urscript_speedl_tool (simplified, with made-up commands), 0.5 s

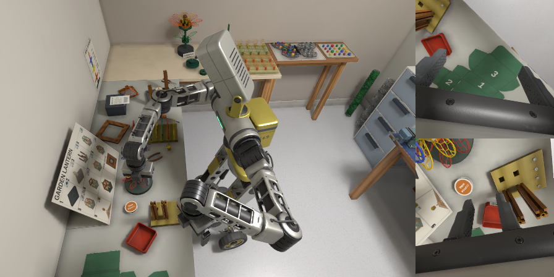R -224 923 545, 1 100 0, 100 -1 -6, 34. L -5 785 309, -1 100 0, 59 0 -81, 110. Base. Camera 1925, 4 76 65, 100 -5 0

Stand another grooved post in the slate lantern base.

right: speedl(in_tool([-0.001, 0.000, 0.001, 0.00, 0.00, 0.00]), a=5)
right: rq_move(176)
left: speedl(in_tool([0.001, 0.003, -0.001, 0.00, 0.00, 0.00]), a=5)
left: rq_move(0)
set_base([0.000, 0.000, 0.271])
